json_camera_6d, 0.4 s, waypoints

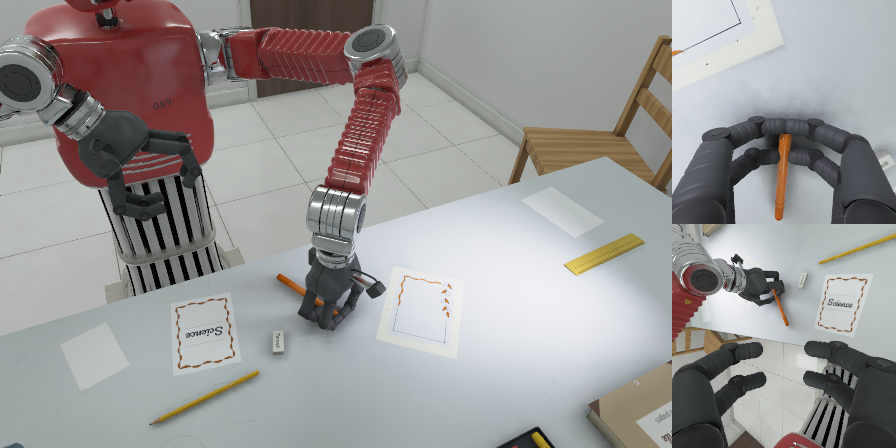R -234 -44 704, 55 57 61, -75 66 7, 40, tips 18 -28 131, 18 28 131, -18 28 131, -18 -28 131. L -6 160 838, -3 75 66, -60 52 -61, 0, tips 18 7 129, 18 -4 129, -18 -11 129, -18 12 130. Camera 675, 3 -75 -66
{"right": {"position": [-0.234, -0.044, 0.704], "rotation": [0.362, 0.497, -0.788, -0.751, 0.657, 0.070], "gripper": 0.040, "thumb": [0.018, -0.028, 0.131], "index": [0.018, 0.028, 0.131], "middle": [-0.018, 0.028, 0.131], "ring": [-0.018, -0.028, 0.131]}, "left": {"position": [-0.006, 0.160, 0.838], "rotation": [0.800, 0.418, -0.430, -0.598, 0.517, -0.612], "gripper": 0.000, "thumb": [0.018, 0.007, 0.129], "index": [0.018, -0.004, 0.129], "middle": [-0.018, -0.011, 0.129], "ring": [-0.018, 0.012, 0.130]}}

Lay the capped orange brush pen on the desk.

{"right": {"position": [-0.234, -0.045, 0.704], "rotation": [0.362, 0.497, -0.788, -0.750, 0.658, 0.071], "gripper": 0.040, "thumb": [0.018, -0.028, 0.131], "index": [0.018, 0.028, 0.131], "middle": [-0.018, 0.028, 0.131], "ring": [-0.018, -0.028, 0.131]}, "left": {"position": [-0.007, 0.162, 0.841], "rotation": [0.800, 0.418, -0.430, -0.599, 0.516, -0.612], "gripper": 0.000, "thumb": [0.018, -0.001, 0.124], "index": [0.018, 0.008, 0.121], "middle": [-0.018, 0.002, 0.122], "ring": [-0.018, -0.001, 0.122]}}
